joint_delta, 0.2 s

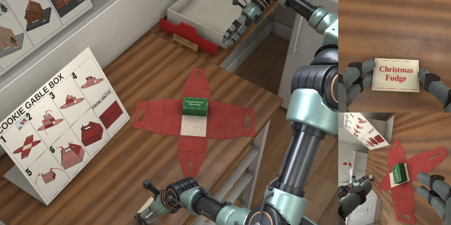R joints 23 11 74 70 -88 78, 569 -124 1066, 14 85 -50, 27 -52 -81, 69, tips 0 -44 146, 12 42 146, -12 42 146. L joints -34 52 100 33 -34 114, 369 484 904, 50 6 -87, 10 -99 -1, 64, tips 0 44 145, 12 -37 147, -12 -38 147. Torso joints 906. Base. Camera -205 1026 2280, 44 -48 -76, -74 -67 0

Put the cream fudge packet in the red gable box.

R500500500500500500501t500500500i500500500m500500500 L478540530491500554485t500486498i500511499m500511499 B500500500
